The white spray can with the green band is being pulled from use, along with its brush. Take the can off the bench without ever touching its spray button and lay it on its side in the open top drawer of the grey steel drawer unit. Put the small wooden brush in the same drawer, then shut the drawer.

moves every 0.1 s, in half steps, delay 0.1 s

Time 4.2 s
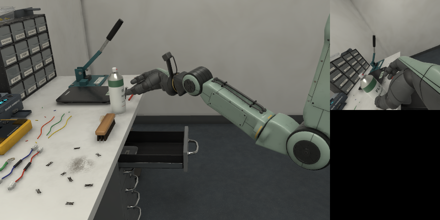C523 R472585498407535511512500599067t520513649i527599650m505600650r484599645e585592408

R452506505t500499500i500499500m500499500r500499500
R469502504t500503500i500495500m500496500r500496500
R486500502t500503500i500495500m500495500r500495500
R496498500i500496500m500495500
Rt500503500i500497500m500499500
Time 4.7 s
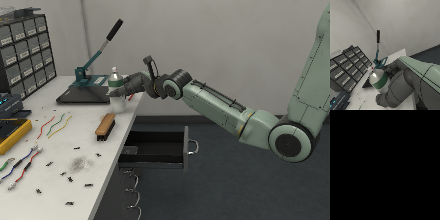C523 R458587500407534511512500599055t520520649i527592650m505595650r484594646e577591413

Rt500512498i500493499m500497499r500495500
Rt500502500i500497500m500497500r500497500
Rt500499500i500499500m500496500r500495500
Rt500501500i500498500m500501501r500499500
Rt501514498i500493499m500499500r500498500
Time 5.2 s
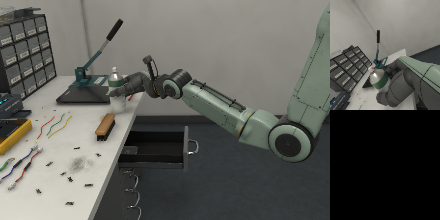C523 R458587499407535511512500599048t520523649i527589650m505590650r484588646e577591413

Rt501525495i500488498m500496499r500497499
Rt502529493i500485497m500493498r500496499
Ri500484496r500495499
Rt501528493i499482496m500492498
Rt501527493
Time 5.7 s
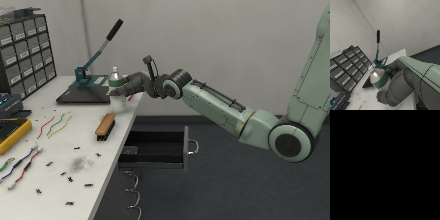C523 R458587499407535511512500599044t520526648i527589650m505590650r484588645e577591413

hold
R500498500
R504488500
R509474501
R518450501502498499500
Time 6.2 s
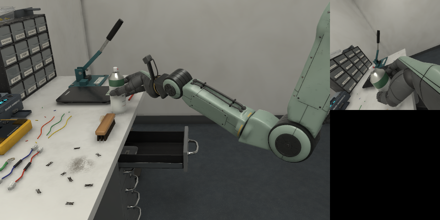C523 R459586499407535511512500599044t520526649i527588650m505590649r484587645e577591413

R527434502503496497500
R529448512511490489500
R528472521518484481500
R526492526521480478500
R525500528521478478500
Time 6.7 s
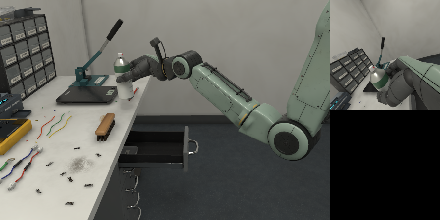C523 R465575502410542508505492600044t520526649i527588650m505589649r484587645e577590415

R523502529521480478500t500528492
R522502527521480478500
R524506525521480478500
R524506527521480478500
R522504527521480478500
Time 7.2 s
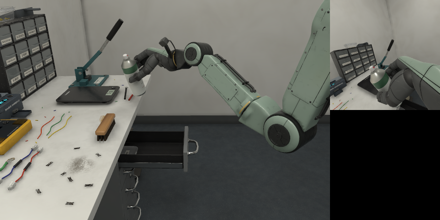C523 R472576509419559501481473595044t520526648i527588650m505590649r484587645e577589421

R522504526521480478500
R522504526521480478500
R524504525521480478500
R524504525523480477500
R522506526523480477500
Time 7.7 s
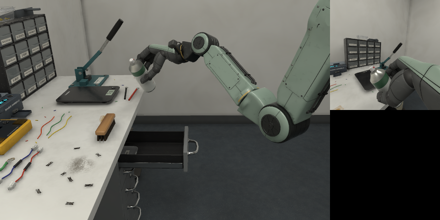C523 R478578516432573500459463583044t520526648i527588650m505590649r484587645e575587429

R522504526521480478500
R522504526521480478500
R522504526521480478500
R523506523521480478500
R523504523521480478500
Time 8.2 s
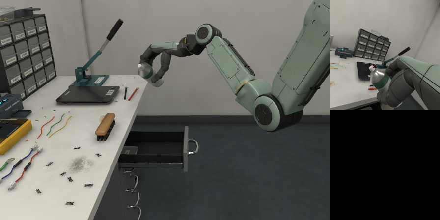C523 R486581524450587506434458562044t520526648i527588650m505590649r484587645e574583438

R521504524521480478500
R521506524521480478500
R523506523520480476500
R523506523520480476500
R521506524521480478500
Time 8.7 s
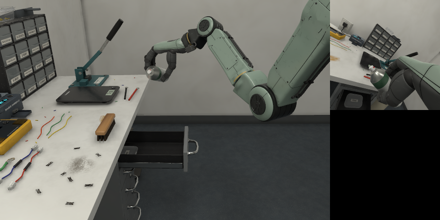C523 R492583531468593516415464539044t520526648i527588650m505590649r484587645e572580445

R523508523521480478500
R523506523521480478500
R520504522520482481500t499528493
R519506518516484482500
R514504512512490486500
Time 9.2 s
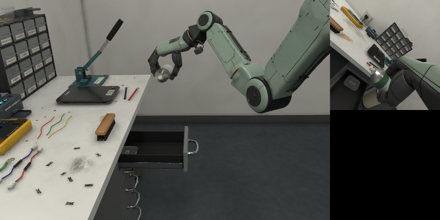C523 R499586538482594530404477516044t520526648i527588650m505590649r484587645e571576451

R507502506508494492500
R503498501505496496500
hold
R500498500
hold
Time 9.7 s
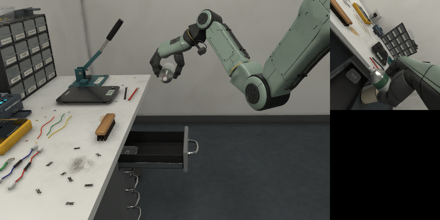C523 R501586540487593536402483508044t519525649i527588650m505590649r484587646e571575452

hold
R500504500e500506500
R500514500e500518500
R499526498e500530500
R499536498e502538499
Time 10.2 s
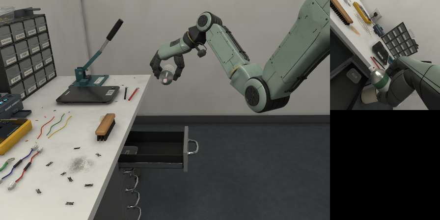C523 R501588540487593535402483509044t519525649i527588650m505590649r484587646e571577452

R502546499e503542497
R502548499e503542497
R500542500e501542497
R500540500e500542500
R500540500e500542500
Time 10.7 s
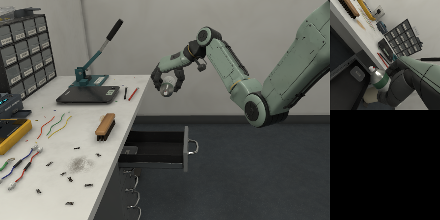C523 R501602540487593535402483509044t519525649i527588650m505590649r484587646e571588451

R499540498e500542500
R499540498e500542500
R502540499e500542500
R502538499e500542500
R500538500e500542500
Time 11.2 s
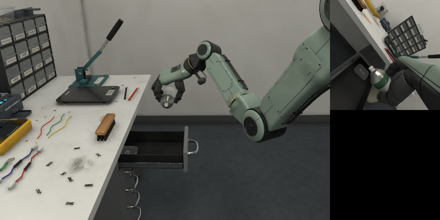C523 R501613540487593535402483509044t519525649i527588650m505590649r484587646e571600451

R500540500e500542500
R500540500e500542500
R499538498e500542500
R499538498e500542500
R500538500e500542500
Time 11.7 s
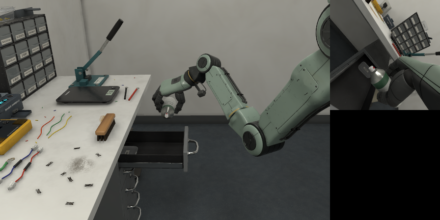C523 R501625540487593535402483509044t519525649i527588650m505590649r484587646e571611451

R500532500e499540503
R500520500e500532504
R502508499
hold
hold
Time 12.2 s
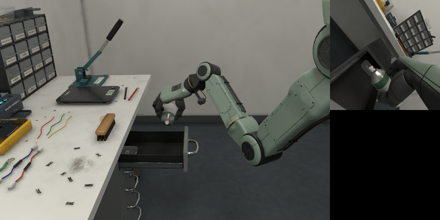C523 R501631540487593535402483509044t519525649i527588650m505590649r484587646e571620452

hold
hold
R491508499
R480520500
R465536500503500501500
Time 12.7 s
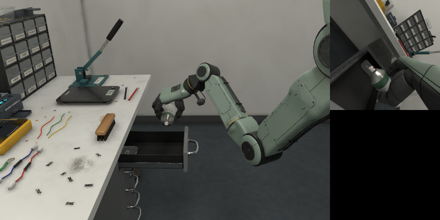C523 R500633540487593535402483509044t519525649i527588650m505590649r484587646e571620452

R452552501
R440566502503498501500
R434572502
R431574501503498501500
R433572500
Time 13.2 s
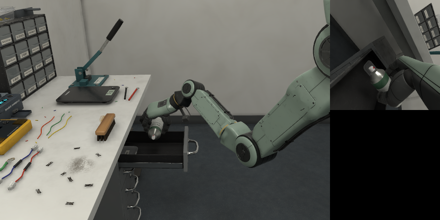C523 R487648541487592536402483508044t519525649i527588650m505590649r484587646e566620450

R442568501504500500500
R454562500
R470554500
R483546501t500522495i500488498m500495499r501496499
R492534501t500507499i500496500m500498500r500499500
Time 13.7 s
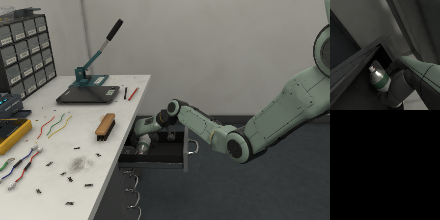C523 R472667541487592538402483507044t519525649i527588650m505590649r484587646e559616451

R497520499t500499500i500501500m500501500r500501500
R500508500
Ri500501500m500501500r500501500
Rt500499500m500501500r500501500
Rt500497500i500503500m500503500r500503500
Rt500492500i500506500m500507500r500509500
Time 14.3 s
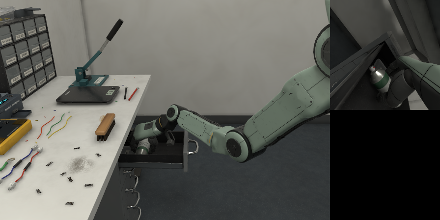C523 R471672541486591538402483507048t519523649i527590650m505591650r484589646e559616452

Rt500488500i500509500m500509500r500510500
Rt501488500i500506500m500506500
Rt501490500m500502500
Rm500499500
Rt502495500
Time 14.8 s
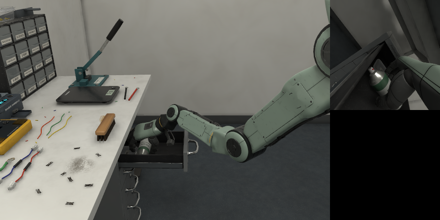C523 R471671541487591538402483507067t518512649i527598650m505600650r483599646e558616452

R502496499
R504482498t502498500
R508460499t501502500
R518438497t500505500
R534424494498500501500t499505500
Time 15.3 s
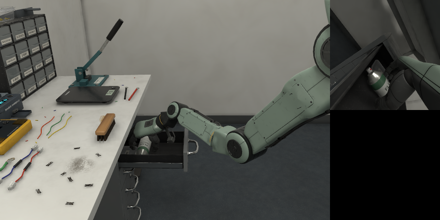C523 R472668541487591538402483507071t520508649i527598650m505599650r483599646e559617451

R552418489
R565416485496498502500
R571418483
R570418481496500500500
R564414477494500501500
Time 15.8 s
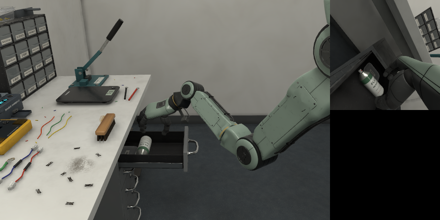C523 R485647538485592537402481506066t519513649i527598650m505599650r483599646e567621448

R550410470492498501500t500503500i501497500m500497500r500496500
R536406461490498502500t500505500i501495500m500495500r500495500
R521404456490498502500t500505500r500495500
R508404451490498502500t500504500i500495500m500495500r500495500
R497404447488498503500t500504500m500496500
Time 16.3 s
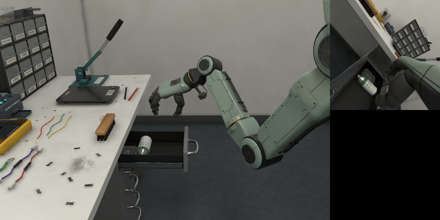C523 R499620528482593531402479506058t519517649i528594650m505595650r484595646e570621450

R489406444487498505500m500499500
R482410438487498505500t501512499i500493499m500497499
R475420430488496503500t500501500i500499500m500499500
R463432424488496503500
R454444417489498505500
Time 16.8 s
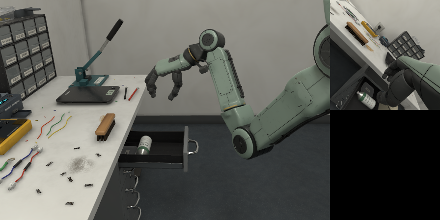C523 R496596511478595522403476507043t520526648i527588650m505590649r484592646e564615456

R446460414489498505500
R442474414489496505500
R437484414491498504500
R435490413491498504500
R435494414491498504500
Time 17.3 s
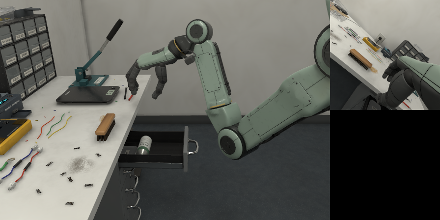C523 R481586488474596512404473507049t519522649i528590650m505591650r484592646e552613451

R435494414491498504500
R437494418491498504500
R441494423493498505500
R454494437495498504500
R469496459496498502500
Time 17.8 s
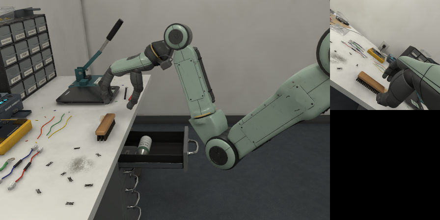C523 R463584464471596504405471508049t519522649i528590650m505591650r484592646e542614440

R482498479496498502500
hold
hold
hold
R497508499
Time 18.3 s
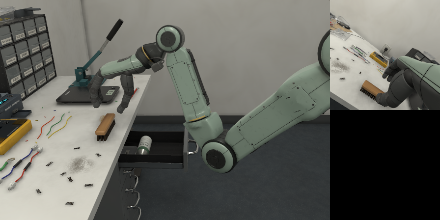C523 R459584458470595502405470508049t519522649i528590650m505591650r484592646e539613437

R492520501
R486536504501502502500
R480550504t500501500i500498500m500498500r500498500
R480554504m500499500r500497500
R486550502502500499500t501508499i500495499m500498499r500493500
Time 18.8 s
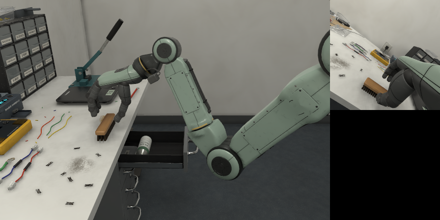C523 R456591459469595502405469508049t519522649i528590650m505590650r484591646e543617434

R492536501t500502500i500497500m500498500r500497500
R498524501t500504500i500495500m500495500r500496500
Rt499502500i500496500r500495500
R500504500t500503500i500495500m500495500
R500500500t500503500m500496500
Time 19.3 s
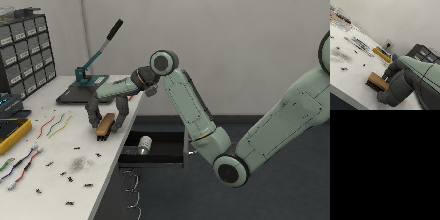C523 R454600459470595503405470508037t519527648i527583650m505585650r484583646e547621430

Rt500503500i500495500m500495500r500496500
Rt500503500i500495500m500495500r500494500
Rt500504500i500495500m500495500
Rt500500501i500495500m500495500r500494500
Rt500499500i500500499m500495500r500499500
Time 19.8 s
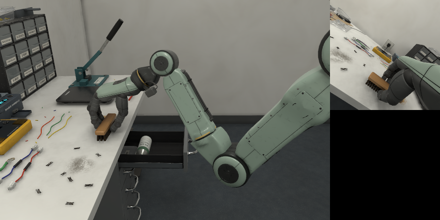C523 R454600459470595503405470508028t520530649i527577650m505578650r484577646e547621430

Ri500501500m500495500
Rm500495500
Rt500509499i500497500m500499500r500498499
Rt501518496i499491497m501498498
Rt502525493i499487496m501496497r501496499
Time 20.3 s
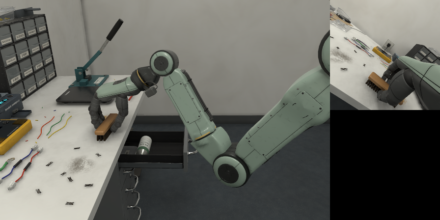C523 R454600459470595503405470508026t520530649i527576650m505574650r484575645e547621430

Rt502523494i499487496m501493497
Ri500488496m500493497r500497499
Rt500519495r500497499
hold
hold
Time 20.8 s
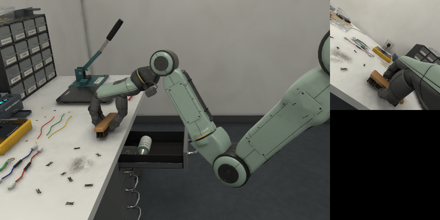C523 R454600459470595503405470508019t521535648i527574649m505573649r484573645e547621430

R502486499
R507472501
R518452506
R529440516
R543450540
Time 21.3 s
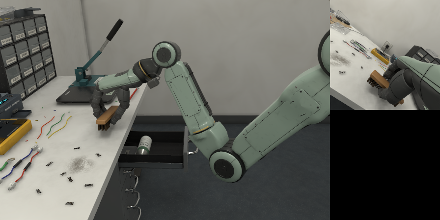C523 R456594460470595503405469508019t521535648i527574649m505573649r484573645e544618433

R558472565499500498500
R566490578498500496500
R566496583
R566500583498500496500
R566500583
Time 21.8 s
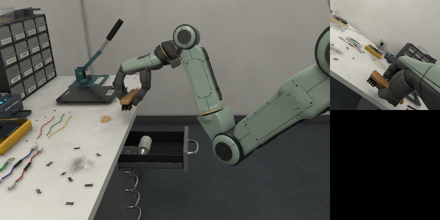C523 R471587477471596503405470508019t521535648i527574649m505573649r484573645e549614446

R566500583500500496500
R564504584
R558514586500500496500
R555522588
R546534587501500497500
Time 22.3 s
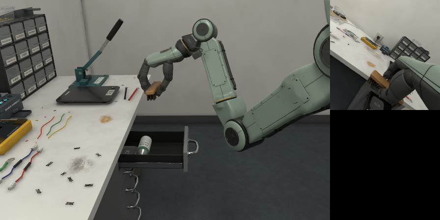C523 R489588500474596502404474508019t521535648i527574649m505573649r484573645e559611459

R536546585500500496500
R525558580t499519494i500489497
R515566576501500497500
R506576571501500497500
R501582565501502497500
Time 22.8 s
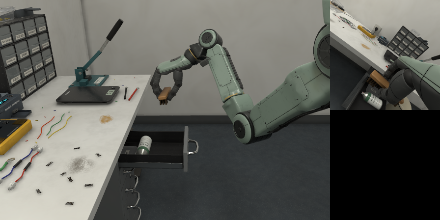C523 R498604525477597501403477507019t520535648i527574649m505573649r484573645e567609465

R497588555501502497500
R495594545503500497500
R494600531
R490600517502502499500
R489596509
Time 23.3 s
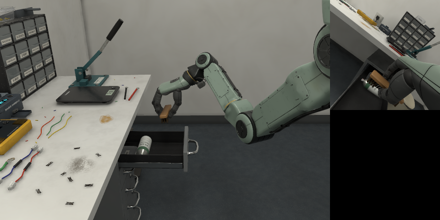C523 R497630538479598501403479508019t520535648i527574649m505573649r484573645e569609466

R490586502
R490562498
R492538497
R497516497
R499504498
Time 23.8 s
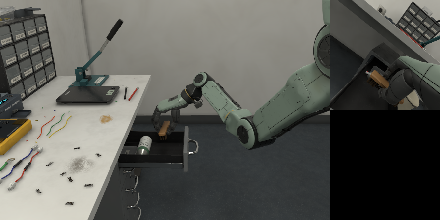C523 R495648539479598501403479508019t520535648i527574649m505573649r484573645e569612462

hold
hold
R499508498502498499500
R497522499
R497544499504496498500
R495560498506496499500
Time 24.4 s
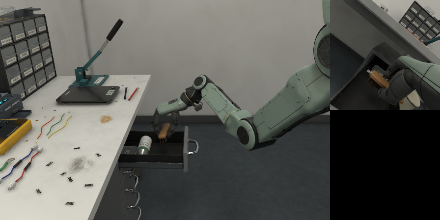C523 R495650539479598502402479507019t520535648i527574649m505573649r484573645e569613462

R494570496506494499500
R495570498506494499500
R496558500506496499500
R497540499t499514496i500492497m500495498
R499524498t499505499i500497499m500498499r500499500
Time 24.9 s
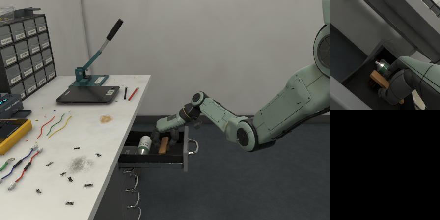C523 R493669538480598506402480501019t520535648i527574649m505573649r484573645e569613461

R500516500t500499500i500501500m500501500r500501500
R500508500
Ri500501500m500501500r500501500
Rt500500499i500501500m500501500r500501500
Rt500498500i500503500m500503500r500503500
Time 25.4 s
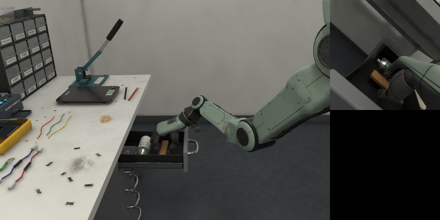C523 R493672538480598507402480501023t520533648i527576650m505575649r484574645e568613461

Rt500493500i500508500m500510500r500509500
Rt499489501i500513500m500514500r500512500
Rt499488500i500509500m500510500r500511500
Rt499489500
Rt500491500
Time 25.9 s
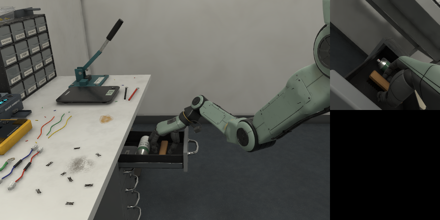C523 R493672538480598507402480501044t519524648i527588650m505588649r484587645e568613461

R502490499t500493501
R502474499
R500448500t500502500
R502426499500498500500t500507500
R511414500t500507500
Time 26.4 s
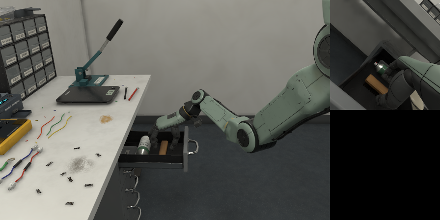C523 R493663538480598507402480501051t519518649i527588650m505588649r484588645e569614460

R528418499499500503500t500505500
R559442497498502505500
R589470490496502506500
R605490490497502508500
R607498491495502509500
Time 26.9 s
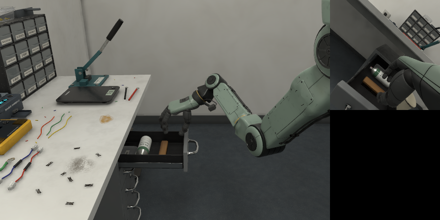C523 R506648537477597507403477502045t519524649i527588650m505588649r484588645e575617458

R609502491495502509500
R609504491494502507500
R609506491496502506500
R605512492497502508500
R590540492496502506500
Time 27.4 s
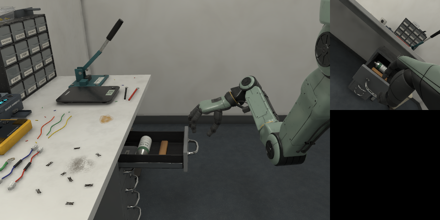C523 R535647535469595505405469505044t519524649i527588650m505588649r484588645e590623453

R569566494495502504500
R538582497
R513584499
R497574499
R489556500
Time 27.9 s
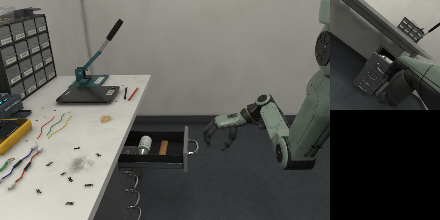C523 R550667534465594502406465507044t519524649i527588650m505588649r484588645e596625450

R479534502
R467514503
R456504504
R447500503
R430500504m500503501
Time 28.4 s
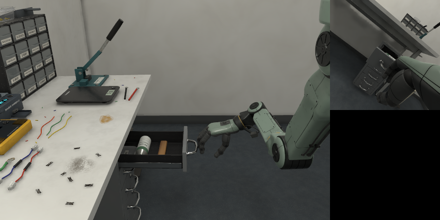C523 R543673534466594503406466507043t519524649i527588650m505585648r484588645e594624450

R420500506m500504502
R415502505m500506502
R414502506m500506502
R414500506
R414500506m500505501
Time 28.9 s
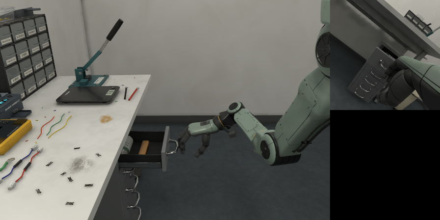C523 R520673536466594503406466507043t519525649i527588650m505586650r484588645e586622453

R415500505m500505501
R414500506m500505501
R414500506m500505501
R415500505m500506501
R417500505
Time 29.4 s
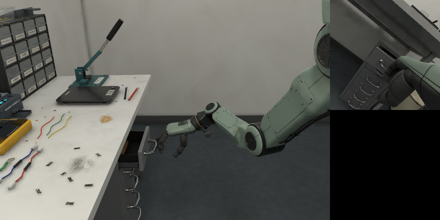C523 R500673538466594502406466507044t519525649i527588650m505587650r484588645e575617459

R422500505
R436498503
R453498502
R464498502m501502500
R467498503
